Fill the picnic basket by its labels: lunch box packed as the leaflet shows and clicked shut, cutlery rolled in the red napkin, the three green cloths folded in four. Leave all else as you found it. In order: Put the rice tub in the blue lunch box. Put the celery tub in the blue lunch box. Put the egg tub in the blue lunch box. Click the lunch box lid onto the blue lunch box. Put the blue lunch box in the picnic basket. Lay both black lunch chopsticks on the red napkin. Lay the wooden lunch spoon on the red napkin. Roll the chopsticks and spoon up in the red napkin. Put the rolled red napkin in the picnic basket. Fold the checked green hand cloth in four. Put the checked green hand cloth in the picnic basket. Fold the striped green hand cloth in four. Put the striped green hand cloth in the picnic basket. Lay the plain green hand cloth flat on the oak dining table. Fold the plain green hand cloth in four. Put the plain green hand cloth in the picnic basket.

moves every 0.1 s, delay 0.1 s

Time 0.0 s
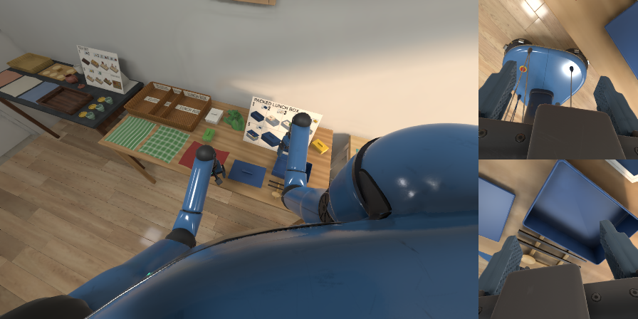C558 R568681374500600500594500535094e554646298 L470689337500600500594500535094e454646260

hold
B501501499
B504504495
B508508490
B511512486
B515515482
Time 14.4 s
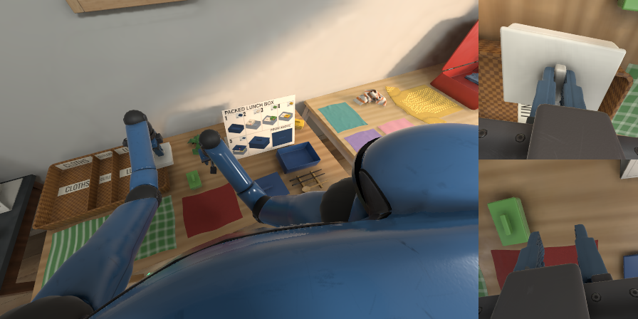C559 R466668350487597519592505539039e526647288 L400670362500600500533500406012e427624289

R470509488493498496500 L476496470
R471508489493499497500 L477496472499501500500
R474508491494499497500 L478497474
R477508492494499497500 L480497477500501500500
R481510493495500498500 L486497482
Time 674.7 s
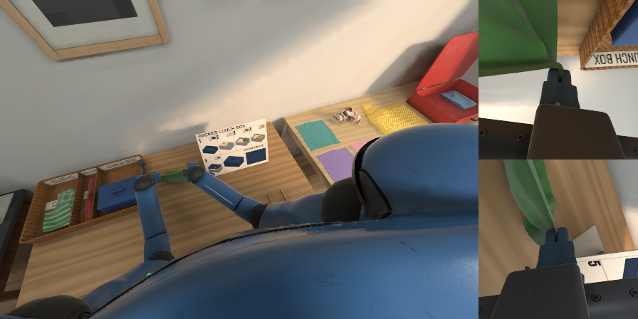C558 R434698353460577549499446584002e524648280 L384698346465574557407479471002e440651241

R504515483499500500500 L501515481502497498500
R504515482499500499500 L501515481502497498500
R504516482499500499500 L501515482501498499500
R504515483499500500500 L500515482501498499500
R504515483499500500500 L500515482501498498500
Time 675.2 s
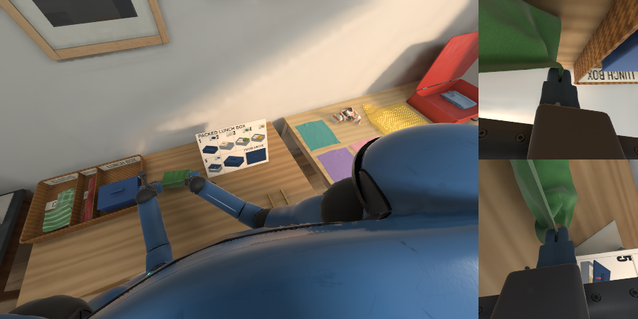C558 R435707343460578548499447585002e528650276 L385707336466574558407484466002e444652232

R504515483499500500500 L501515482502497497500
R504514482 L501514483502495496500
R504514482 L500514482502494496500
R504514483499499500500 L500513482503495496500
R504514484 L501513482503495496500
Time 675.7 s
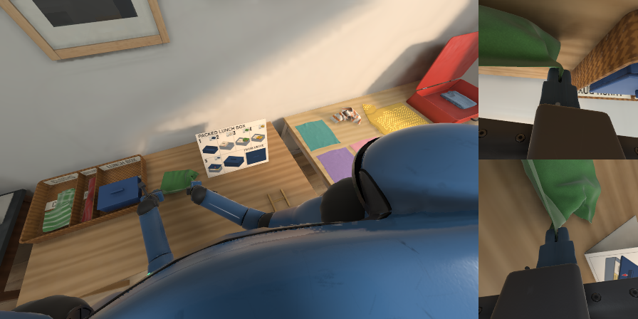C558 R437714334460578547499448586002e531650273 L386714328467574558409491460002e447653228

R504513483 L501513482502495496500
R504514482 L501513483502495496500
R505514483 L501514483502495496500
R504513483499500501500 L500513483502495496500
R504512483 L500512482503495496500
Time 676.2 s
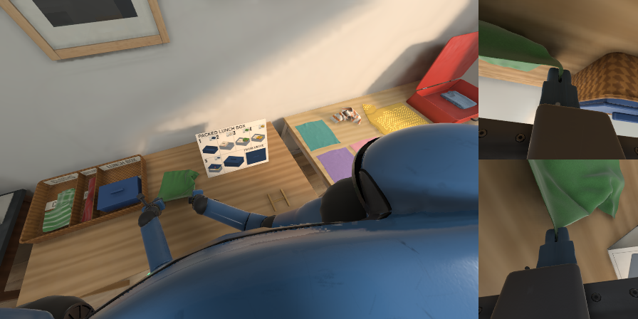C558 R438721325459579546498449586002e533651271 L387722319468574559413501452002e450652223

R504511483 L501510483503494496500
R504510484 L501509484502493496500
R504510484 L500509484502493496500
R504509484 L500508484503493496500
R504508485 L501507484503493496500
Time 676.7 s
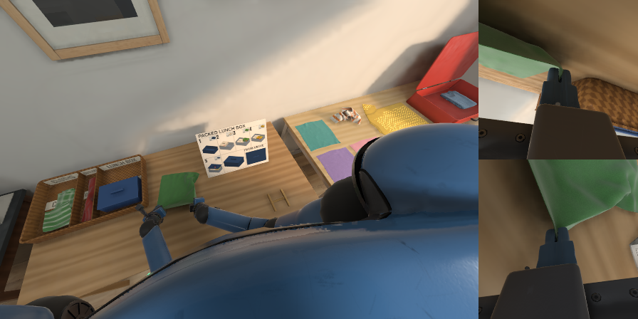C558 R439727317458579545499450586002e535651269 L388728310468574559419511443002e454652219

R504507486 L501507485502494496500
R503505491 L500504491501496497500
R502502496
L499500499
hold
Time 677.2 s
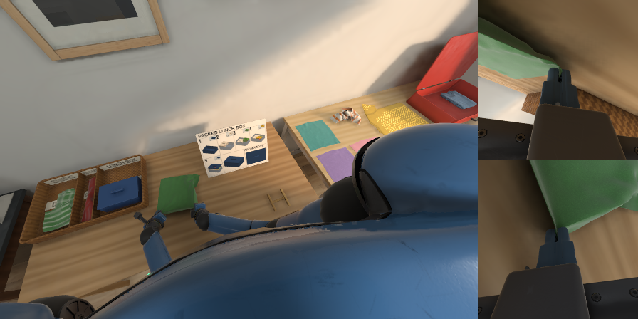C558 R440730311458579545499450586002e536652268 L389731305468575559425518437002e456652218

L499499499500500501510
L499500499500500501506
hold
hold
hold
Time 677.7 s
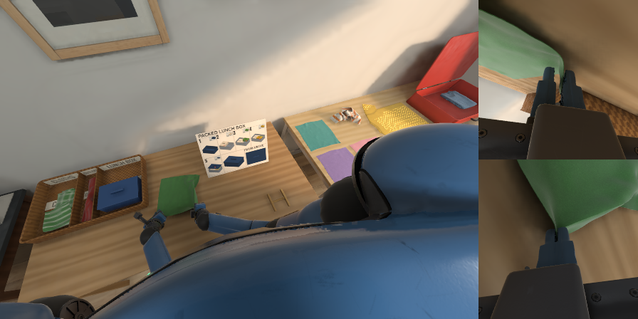C558 R441730311458579545499450586002e536652268 L388731305468574559425518437012e456652218

L500500500500500500506
L500501500
hold
hold
hold
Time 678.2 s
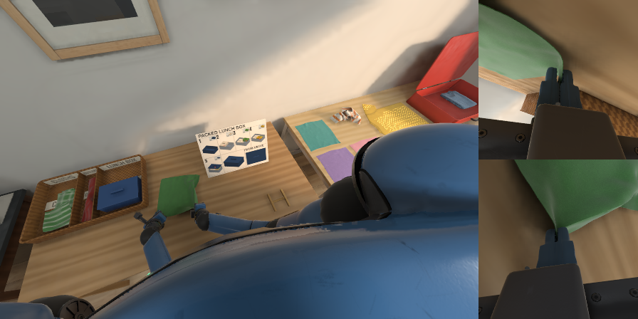C558 R441730311458579545499450586002e536652268 L388731304468574559425518437013e456652218

L500499500500500500506
L500500499
L499501497
L496501496
L494500495
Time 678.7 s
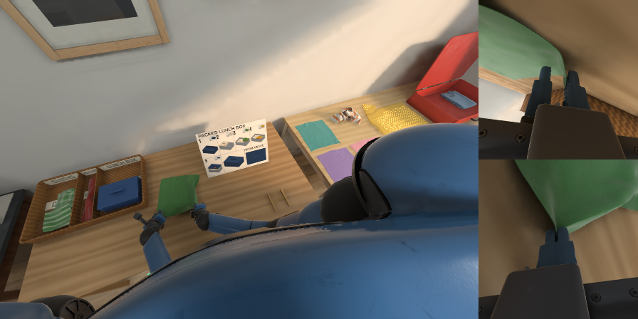C558 R441730311458579545499450586002e536652268 L388731304468574559425517437019e456652218

L494499493
L493499492
L493500492
L492500492
L493499492
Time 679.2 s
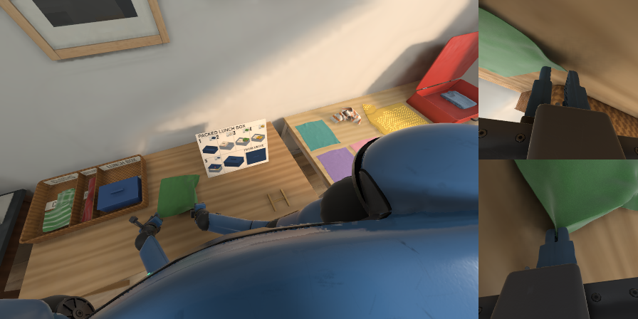C558 R441730311458579545499450586002e536652268 L384731300468574559425518437019e457652218

L494496492500500500503
L495493492497503501500
L497490492493507501505
L498487492491509501500
L498486493491509502503
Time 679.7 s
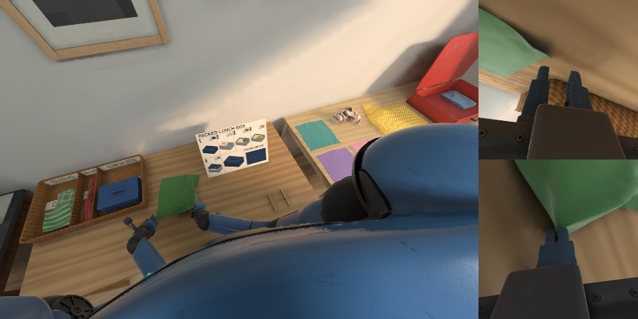C558 R441730311458579545499450586002e536652268 L381727295472579555419511443024e458652219

L498486493492508502500
L499485493492508501500
L499486494492509501500
L499487495492508501500
L499493497495505501500
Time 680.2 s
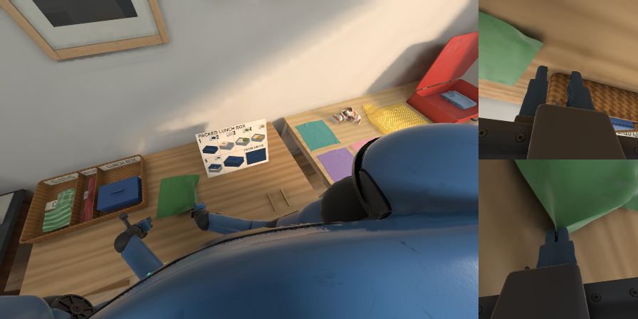C558 R441730311458579545499450586002e536652268 L380719291478586546411501455026e458652220

L499498500499502500503
L500500501500500500500
hold
hold
hold
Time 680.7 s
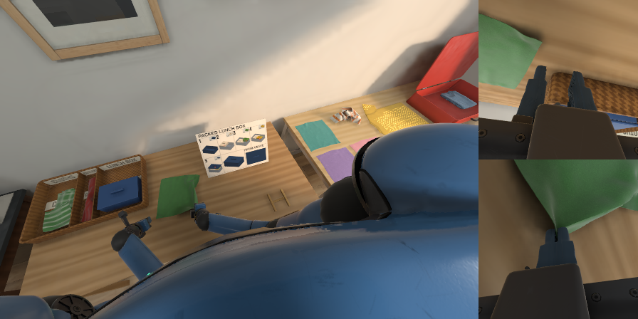C558 R441730311458579545499450586002e536652268 L380719291478586545410500457029e457652220

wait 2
R501500501 B500501500
R502500501 B499502500
R503500502 B499503500
R504500502 B499505500
R505499503 B499506500
R505499504 B499507500
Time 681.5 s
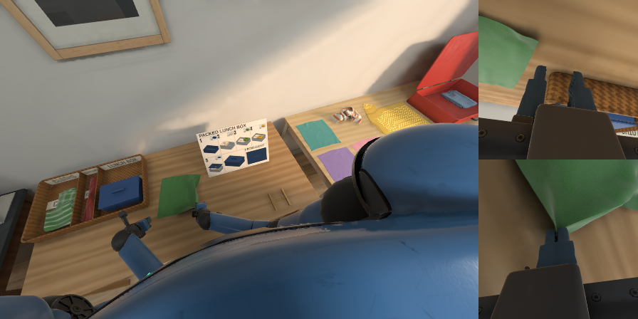C558 R442730312458579545499450586002e538652268 L380719291478586545410500457029e458652220

R506500504 B498507500
R507500505 B498509500
R509500505 B498510500
R510500505 L500499499 B498511500
R509500506 B497511500
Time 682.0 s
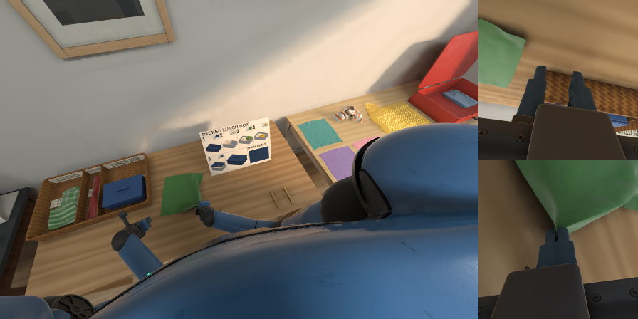C558 R446730315458579545499450586002e541652267 L380719291478586545410500457029e458652220

R510499507 B497512499
R512500507 L500500500 B497513499
R512500507 B497513500
R511500508 B497514500
R512500508 B497515500
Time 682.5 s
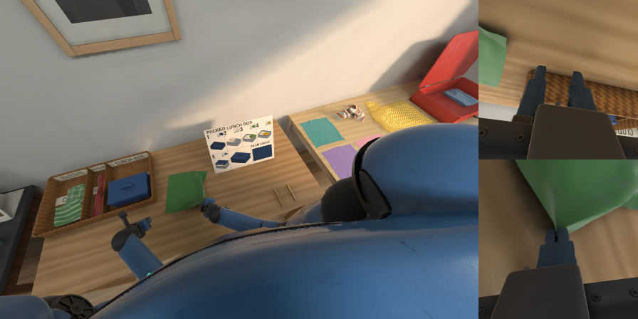C558 R453730319458579545499450586002e546652266 L380719291478586545410500457029e458652220

R513499509 B497516500
R513499509 B497515500
R514500508 B497516500
R514500508 B496516500
R514500509 B496516499
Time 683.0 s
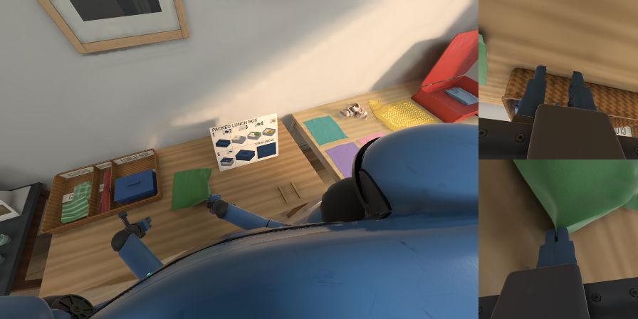C558 R461730324458579545499450586002e550653264 L380719291478586545410500457029e458652220

R514500509 B496516499
R514499509 B497516500
R513499509 B497516500
R513500509 B497516500
R514501509 B496516500
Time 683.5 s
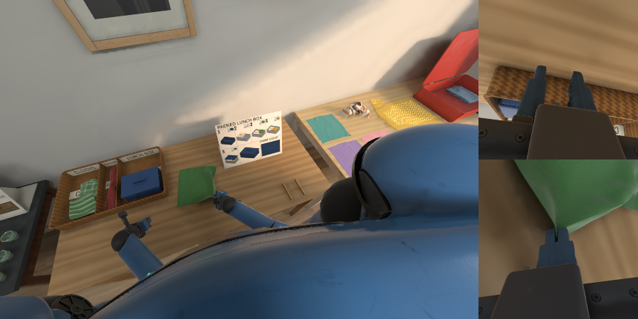C558 R468730329458579545499450586002e554652262 L380719291478586545410500457029e458652220

R513500508 B496515500
R512499508 B497515500
R513499508 B497514500
R512500508 B497514499
R511500507 B497513499
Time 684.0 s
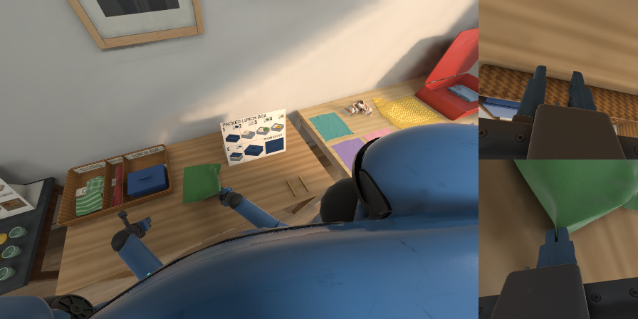C558 R475730334458579545499450586002e555652259 L380719291478586545410500457029e458652220

R511500507 B498512500
R510500506 B498511500
R509500506 B497511500
R508500506 B497510500
R508499505 B498509500
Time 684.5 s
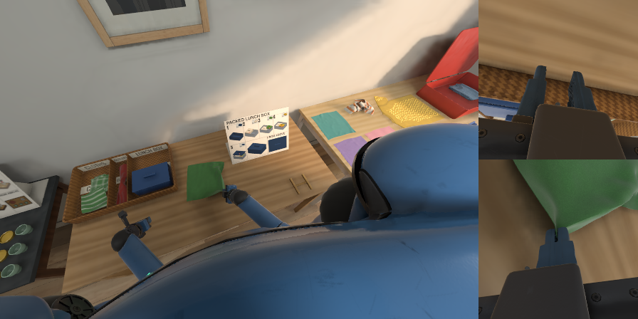C558 R480730337458579545499450586002e556652258 L380719291478586545410500457029e458652220

R507499504 B499508500
R506500504 B499507500
R505501503 B499506500
R505501503 B499505500
R504500502 B499504500
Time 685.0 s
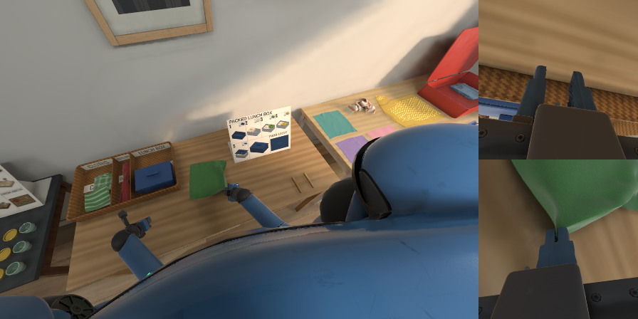C558 R483730339458579545499450586002e556652257 L380719291478586545410500457029e458652220

hold
R501500500 B499501500
hold
hold
hold
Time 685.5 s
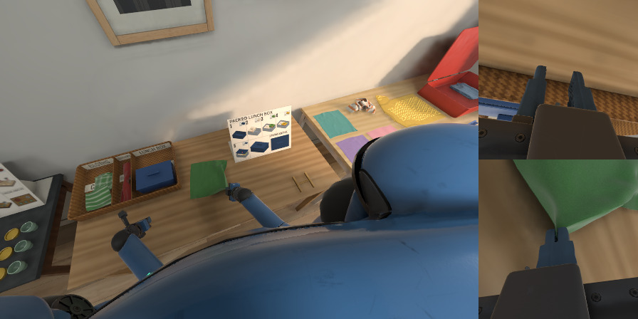C558 R484730340458579545499450586002e555652257 L380719291478586545410500457029e457652220

hold
R501496500502502497500
R502491499505504494500
R502489499506504494500
R501489500506504494500
R501490500506504494500
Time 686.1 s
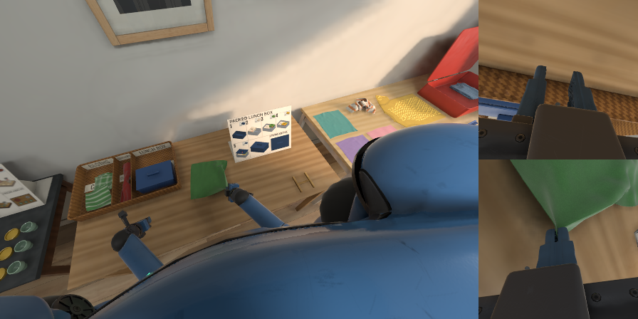C558 R485727339466579552499445583002e557652256 L380719291478586545410500457029e458652220

R502491499506504493500
R502493499505504493500
R501495499505505493500
R501497499505505493500
R502497499505505493500
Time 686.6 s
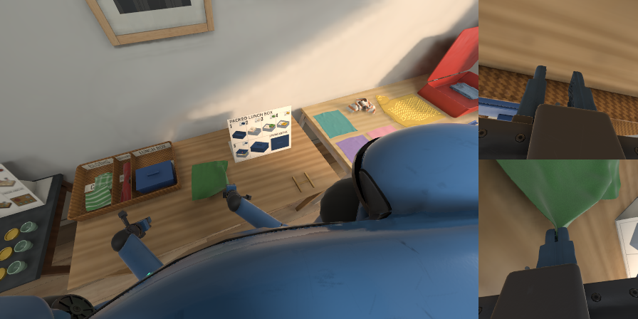C558 R486723339481576562498436577002e558652258 L380719291478586545410500457029e458652220

R502498498505505492500
R502498498505505492500
R502497498505504493500
R502497498504504494500
R501498499502503496500
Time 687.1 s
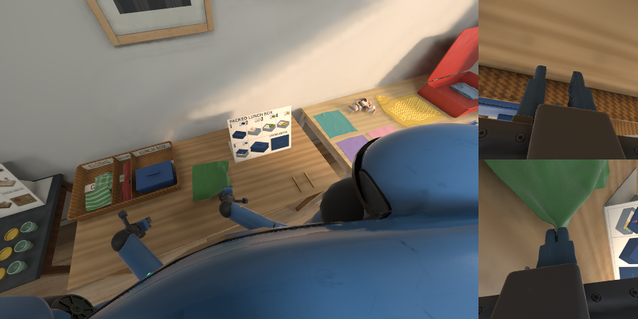C558 R487722338497571570495429571002e555652261 L380719291478586545410500457029e458652220

hold
hold
hold
hold
R500501499500496496500
R499501499500492491500
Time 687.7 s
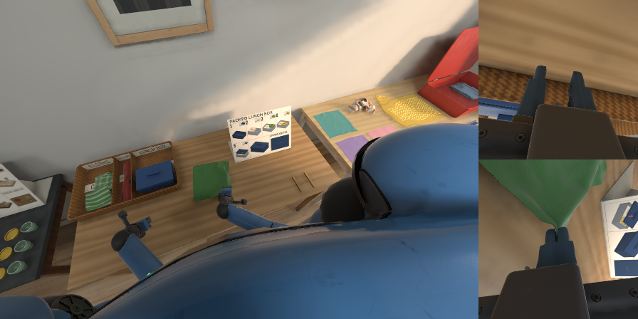C558 R487721338501570572493428570002e553652262 L380719291478586545410500457029e458652220

R499501499500491490500
R499501500500490490500
R499500500500490491500
R499500499500491491500
R499501499500491490500
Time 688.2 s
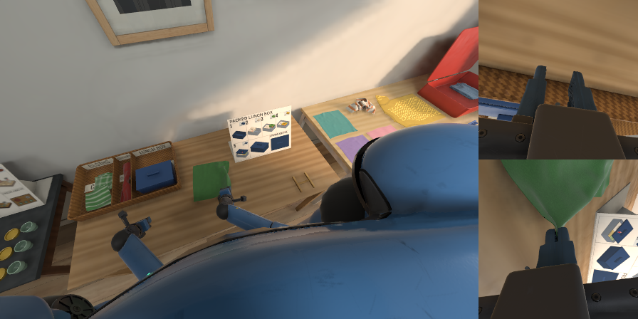C558 R486722337501569572466433566002e553652263 L380719291478586545410500457029e458652220

R499501499500491490500
R499501499499491490500
R499501499499490490500
R499500500500490491500
R500500500500491492500
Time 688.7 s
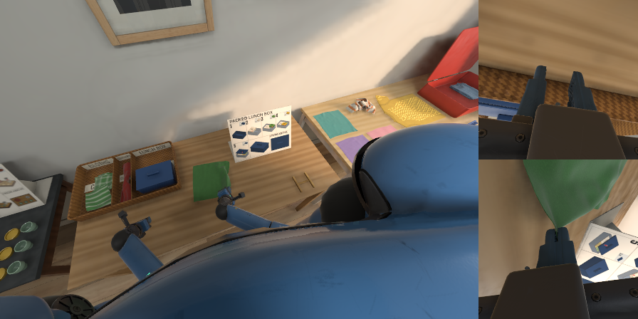C558 R486723337502570572444441558002e552652263 L380719291478586545410500457029e458652220

R500500499500495495500
R500500499500499498500
R500500500
hold
R500500500500500501500
R500503498501503505500
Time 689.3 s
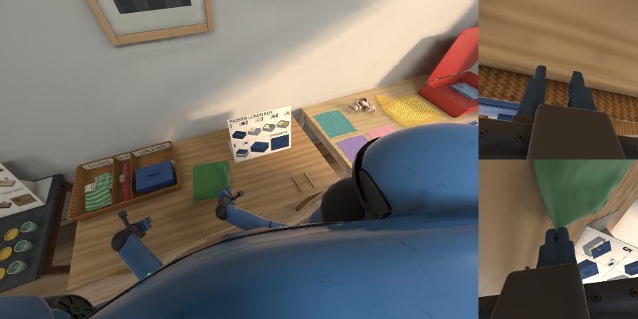C558 R486723337502570572437445555002e552652263 L380719291478586545410500457029e458652220

R500507496501506509500
R499509495501507511500
R499508496501507512500
R499508496501506512500
R499508496501506511500
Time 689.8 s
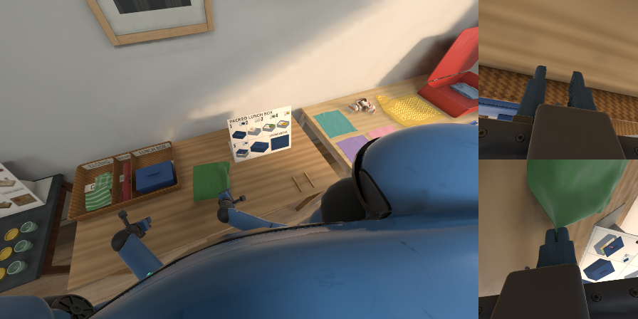C558 R486726335498568573453435559002e553652263 L380719291478586545410500457029e458652220

R500507496500506509500
R500505497500505508500
R499505497499504508500
R499505497499504507500
R500504497499504507500
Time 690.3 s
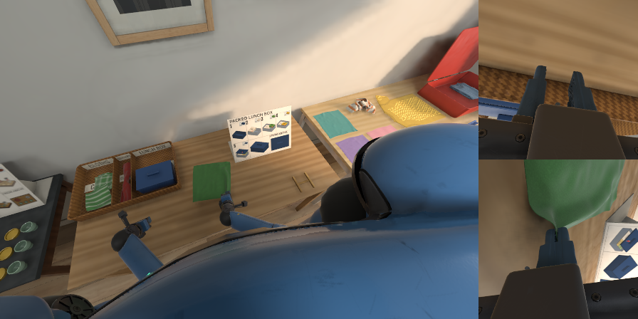C558 R485730333493567574473428564002e554652262 L380719291478586545410500457029e458652220

R499504498500504507500
R499502499500503504500
hold
R500500500
hold
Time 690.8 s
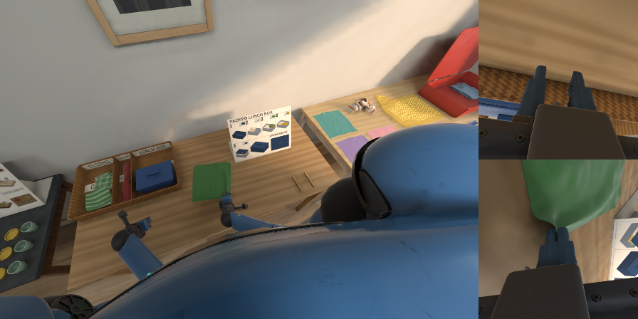C558 R485732332491567574482426565002e554652263 L380719291478586545410500457029e458652220

hold
R500500499500500500510
R500500499500500500508
hold
hold
hold
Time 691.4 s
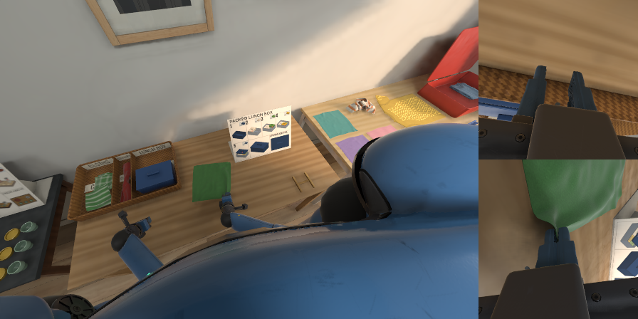C558 R485732332492567574482426565010e554652263 L380719291478586545410500457029e458652220

hold
R500499500500500500509
R501499499
R501499497
R501499494
R502499492
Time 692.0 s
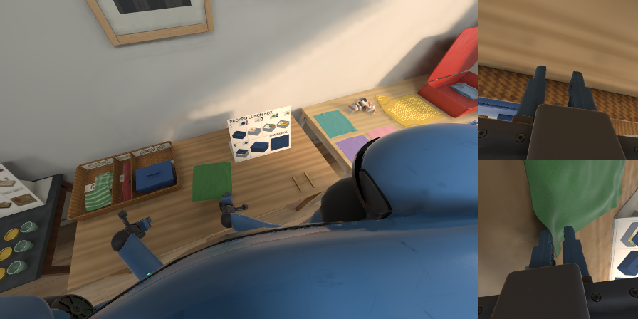C558 R485731331492567574482426565019e555652262 L380719291478586545410500457029e458652220

R503499490
R504498489
R504496489
R504494491499500500506
R505491495496500501500
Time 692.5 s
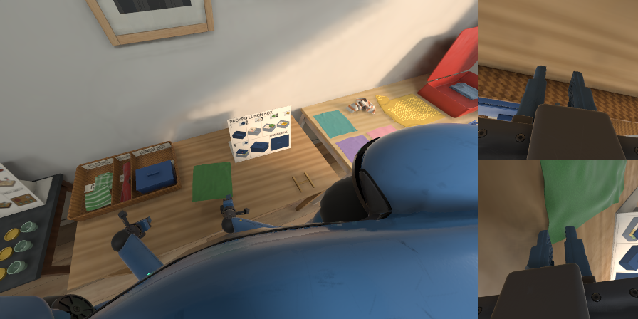C558 R487730326492567574482426565019e558652262 L380719291478586545410500457029e458652220

R507488498492500501512
R507484501490501500500
R508482502490501500506
R508481502490500501500
R508481502490500501506
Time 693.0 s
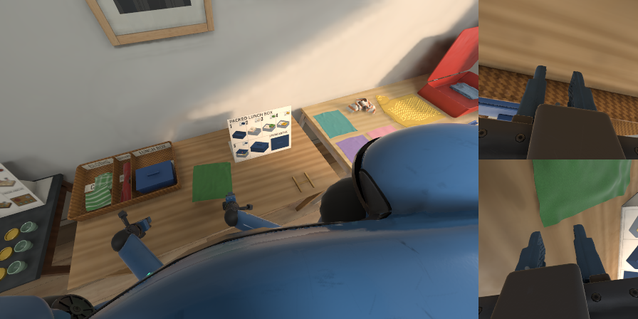C558 R491721325491579560483439578037e565651257 L380719291478586545410500457029e458652220

R508481503490501500500
R507483503490501500500
R504489502494500500500
hold
hold
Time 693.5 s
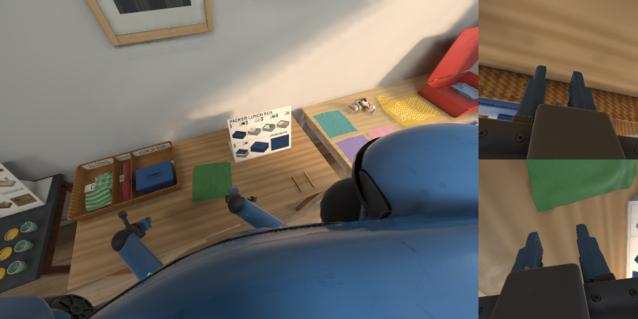C558 R494714326491587549483450585043e565650254 L380719291478586545410500457029e458652220

hold
L507495505498506501500
R500499501 L513491511496513502503
R499499503499500500500 L515490513496515502500
R499498504498500500500 L514490513496515502504
R499498505497501500500 L514490513496515502500
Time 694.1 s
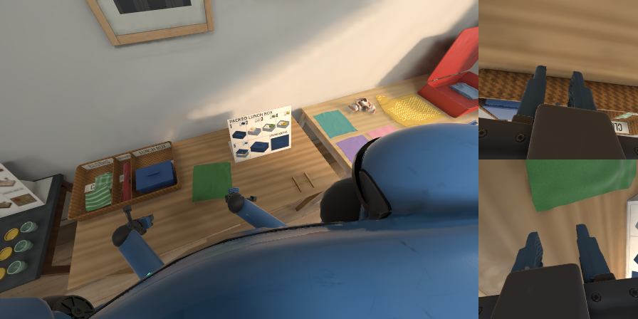C558 R494713327491587548483451586043e564651254 L386715296484588544404496474033e456652220

R499497506497501500500 L514490513496515502500
R498496508497500499500 L515491512496515502500
R498496509496500499500 L515490512496515502504
R498496510495501499500 L514490512496515502500
R497495511495501499500 L514490513496515502500
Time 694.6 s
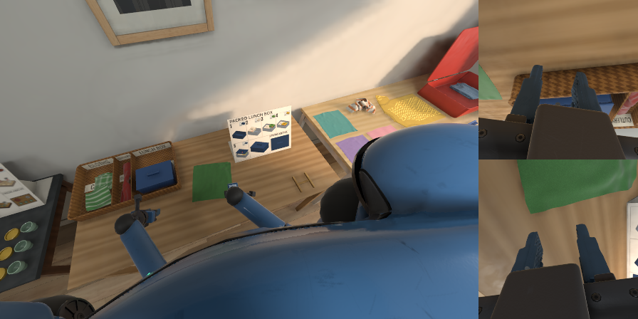C558 R493712331492590543484456588043e560651256 L393710302491591541400490500037e454652221

R497494512495501499500 L515490513496515502500
R497494512494501499500 L514490512496515502503
R497494513494501499500 L514490512496515502500
R497494513494501499500 L514491513495514502500
R497493514494501499500 L514492514496514503500
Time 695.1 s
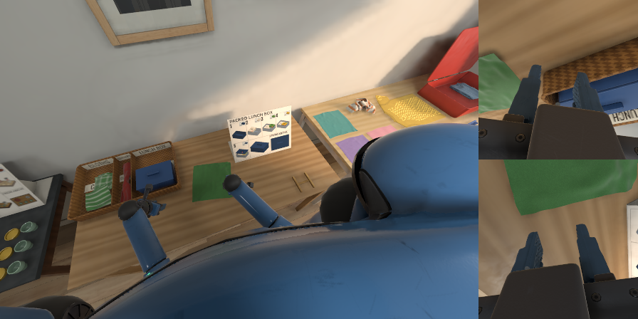C558 R492709337494594533485466593043e552652262 L401705309498594535405487530040e450652224

R496493514494501499500 L515493515496515502500
R496493514493501499500 L515494517496515502500
R497493514493501499500 L515495518496515502503
R497493514494501499500 L516497519495515502500
R496493514494500499500 L516498521495515502500
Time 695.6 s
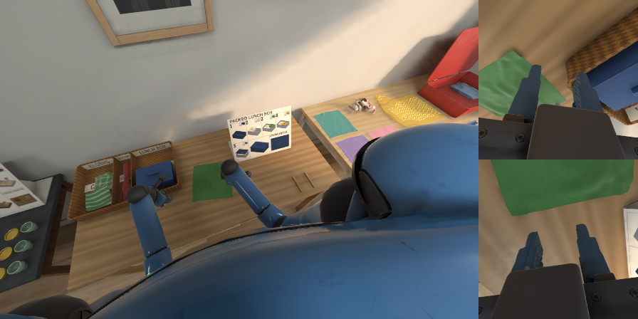C558 R490705345497598521486479597043e543652271 L409701318502596527418486556040e445652232

R496494514494500499500 L515498521496515502500
R497494513494501499500 L515498521496515502500
R498494511495501499500 L516498521496514502500
R497494510495501499500 L516498522496514502500
R498495510495501500500 L515498521496515502500
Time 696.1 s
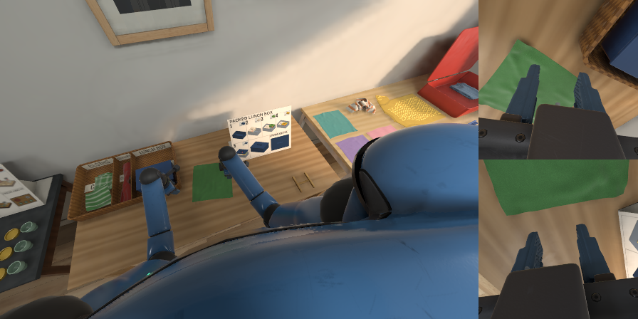C558 R488702353499600509487491599043e535649284 L419700331504599516441489580043e441650247

R498495509496501500500 L515498521496515502500
R498495508497500499500 L515499522496515502500
R498496507497500499500 L515498522496515502500
R499497505497500500500 L515498521496515502500
R499497504498500500500 L515498521496514502500
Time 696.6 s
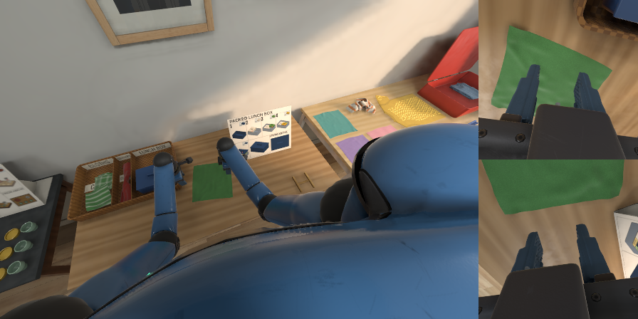C558 R486699357500600502488498599043e531647291 L427699343503600507467495594043e441645262

R500498503 L515498521496514502500
R500499502499501500500 L514498520496514502500
L509498512498509502500
R499500500500500500500
hold
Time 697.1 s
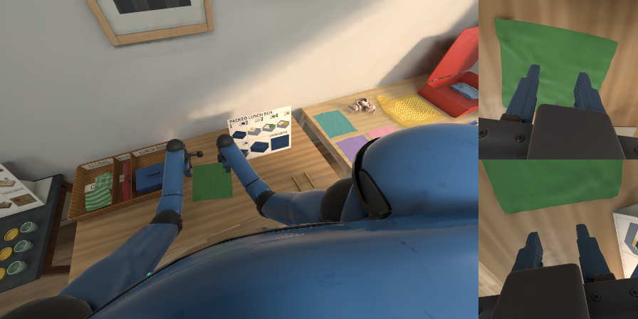C559 R486699359500600499489501599043e530646292 L433699352500600500488500599043e442640272

R500499499
hold
hold
R500500500
L499500500
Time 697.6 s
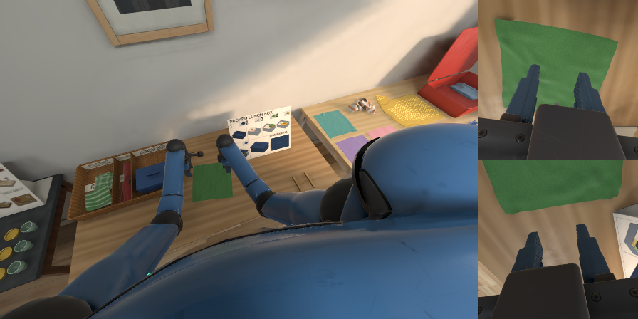C558 R486699359500600500488500599043e530646292 L434699352500600500488500599043e443640273

L499500500
hold
hold
R500501500 L500501500
R500507500e500507500 L500507500e500507500
